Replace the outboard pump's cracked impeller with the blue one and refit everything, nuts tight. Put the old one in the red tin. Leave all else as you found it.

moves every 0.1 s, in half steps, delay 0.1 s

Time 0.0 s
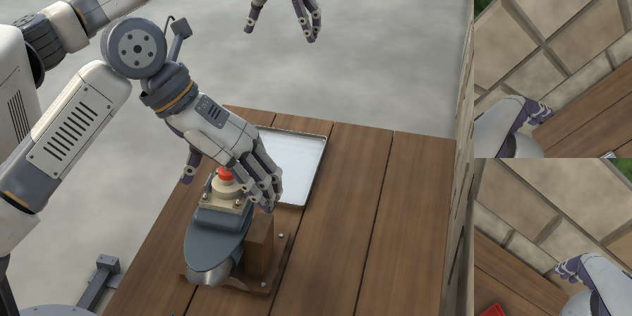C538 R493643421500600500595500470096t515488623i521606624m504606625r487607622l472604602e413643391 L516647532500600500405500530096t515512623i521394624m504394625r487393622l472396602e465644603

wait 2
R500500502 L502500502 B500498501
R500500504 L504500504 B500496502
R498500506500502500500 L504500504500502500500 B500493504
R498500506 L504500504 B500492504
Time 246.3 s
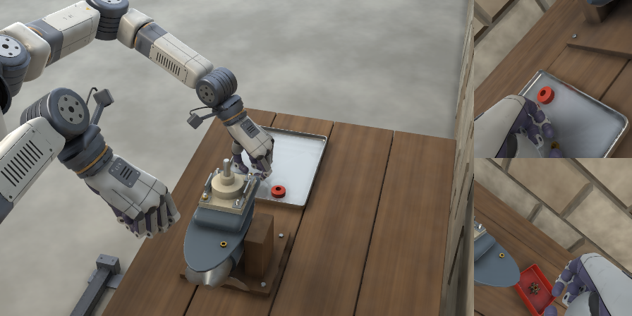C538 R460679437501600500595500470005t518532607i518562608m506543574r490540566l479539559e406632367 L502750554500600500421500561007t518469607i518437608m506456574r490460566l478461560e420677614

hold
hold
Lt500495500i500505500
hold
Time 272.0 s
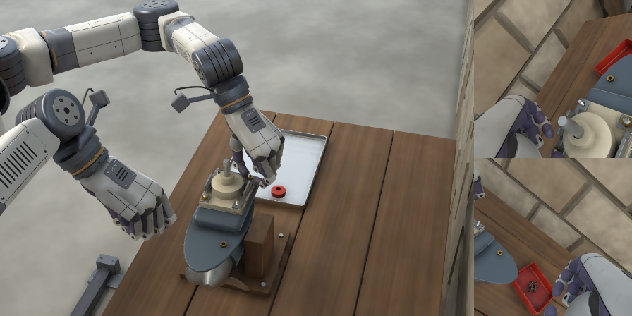C538 R460679437500600500595500469005t518532607i518562608m506543574r490540566l479539559e405631367 L503699489500600500433500574009t519471609i518438608m506456574r490460566l479461559e455668582

L474502530500470500500t499496497
L463498515500470500500t500499500
L471496490500476500500t500501501
L476502476
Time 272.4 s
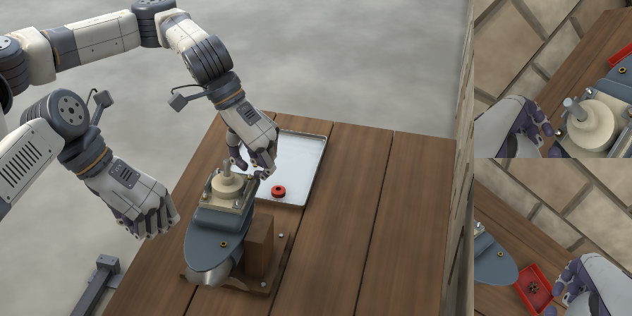C538 R460679438500600500595500469005t518532607i518562608m506543574r490540566l479539559e406631367 L500699494500600500420500560006t518466606i517435609m506456574r490460566l479461559e453668585

L481502465i501505498
L497502458i501507497
L519502463502502500500i502508497
L531500490i500503499
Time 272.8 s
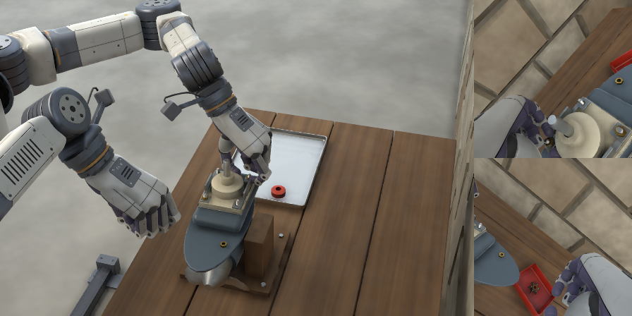C538 R460679438500600500595500469005t518532607i518562608m506543574r490540566l479539559e406631367 L499699488500600500418500557007t516470607i518439607m506456574r490460566l479461559e457668579

L525502508t502497499
L505500518t501496499i500498501
L493502521t498495498i500498501
L495502514t497496498
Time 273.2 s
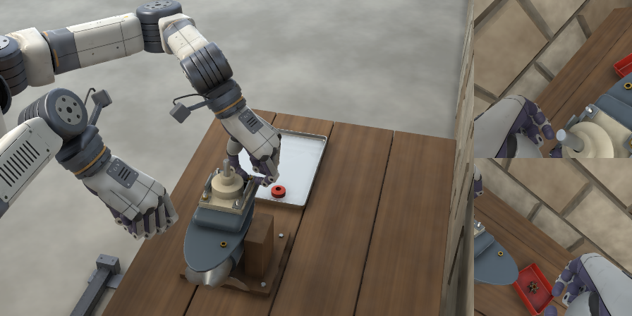C538 R460679437500600500595500469005t518532607i518562608m506543574r490540566l479539559e406631367 L502699489500600500418500557005t520468607i518440607m506456574r490460566l479461559e456668581

Lt498499499
L500500500t499501500
hold
Lt500501501
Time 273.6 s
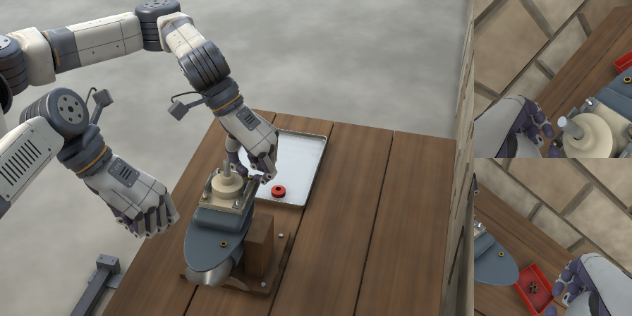C538 R460679438500600500595500469005t518532607i518562608m506543574r490540566l479539559e406631367 L501699490500600500418500557004t518467606i518439608m506456574r490460566l479461559e455668582

hold
Rt500499500i500501500 Lt500502501i499499500
L500492500t500502500
R502500500 L500482500e500484502
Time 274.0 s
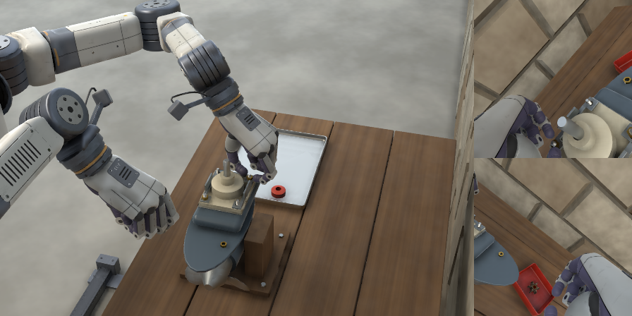C538 R461679438500600500595500469005t518532606i518562608m506543574r490540566l479539559e406631367 L501699490500600500418500557006t518468607i518438608m506456574r490460566l479461559e455668582

R517506509 L500472500i500499500
R535516518 L502466504
R556524526 L508476524500498500500
R569528533 L515486547
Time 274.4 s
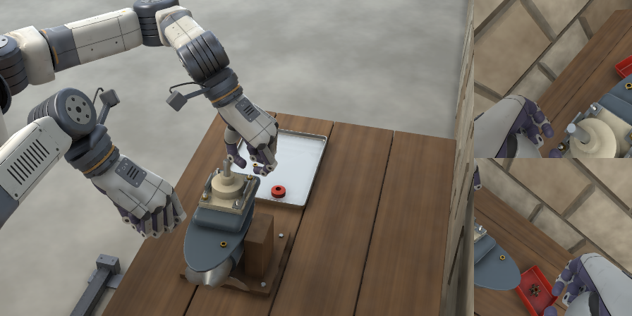C538 R466681440500600500595500469006t518532606i518563608m506543574r490540566l479539559e411632371 L501693491500600500418500557007t518469606i518437608m506456574r490460566l479461559e455664582

R577532539 L523490573500498500500
R577534541 L526496588500496500500
R567542541 L521516593500496500500
R557550538 L513538591500496500500
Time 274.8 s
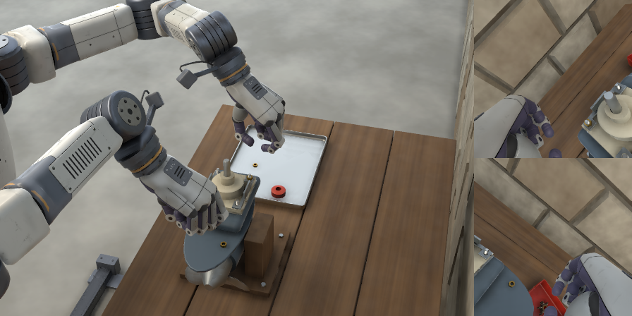C538 R482689449500600500595500469006t518532606i518563608m506543574r490540566l479539559e423636382 L506692507500600500416500555007t518469606i518437608m506456574r490460566l479461559e447666593

R538552531 L506558586500496500500
R518546523 L499568576500496500500e448512552
R507536512 L497572574500496500500
R500528502e506506506 L497570574500496500500
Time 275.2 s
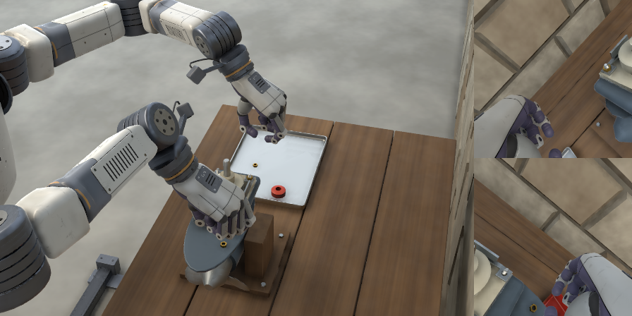C538 R489699455500600500595500470006t518532606i518563608m506543574r490540566l479539559e429641388 L507705525500600500415500552007t518469606i518437608m506456574r490460566l479461559e435670605

L497572574500496500500
R500504500 L497572574500496500500
R500502500 L499574576500496500500
L499574576500496500500
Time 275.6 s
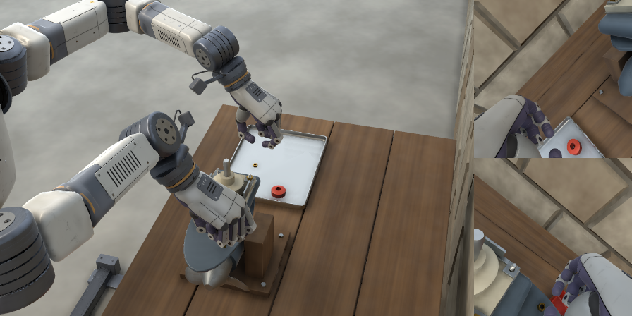C538 R489702455500600500595500469006t518532606i518563608m506543574r490540566l479539559e429641388 L506721542500600500413500550007t518469606i518437608m506456574r490460566l479461559e424672612

L499570574500496500500
L497568570500496500500
L498558560500496500500
L499546546
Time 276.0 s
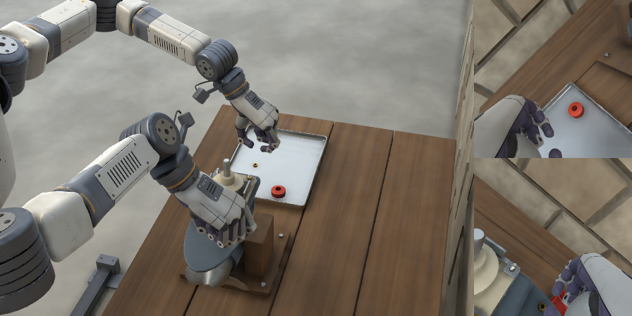C538 R489702455500600500595500469006t518532606i518563608m506543574r490540566l479539559e429641388 L505734556500600500412500548007t518469606i518437608m506456574r490460566l479461559e418672615

L500542524
L499542508
L500526498
hold
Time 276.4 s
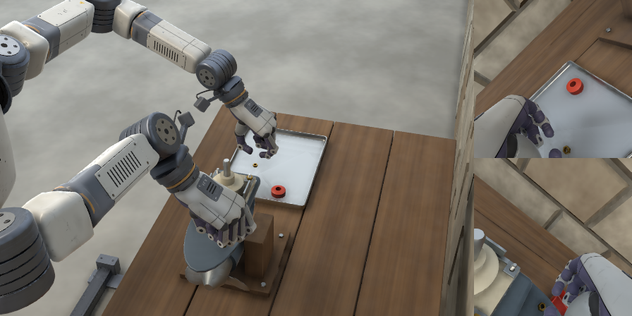C538 R489702455500600500595500469006t518532606i518563608m506543574r490540566l479539559e429641388 L505745562500600500412500547007t518469606i518437608m506456574r490460566l479461559e417674616

L500500500
hold
hold
R500504500500492500500
R500510502500486500500
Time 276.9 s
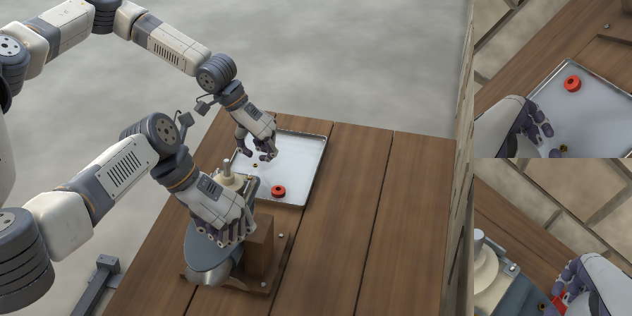C538 R489702455500600500595500470006t518532606i518563608m506543574r490540566l479539559e429641388 L505745562500600500412500547007t518469606i518437608m506456574r490460566l479461559e417674616

R502512502500484500500
R502512502500486500500
R500514500500492500500
R498516500
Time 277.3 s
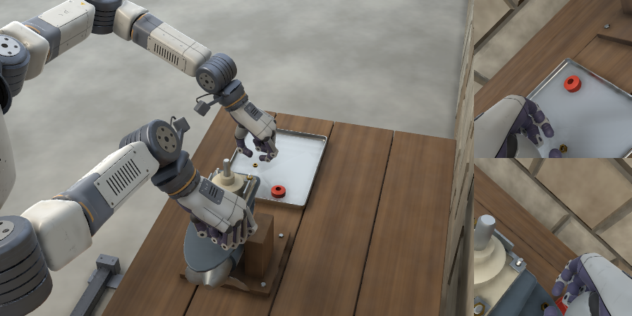C538 R489705456500600500598500481006t518532606i518563608m506543574r490540566l479539559e428643386 L505745562500600500412500547007t518469606i518437608m506456574r490460566l479461559e417674616

R500514500
R500510502
R500506502
R500502500
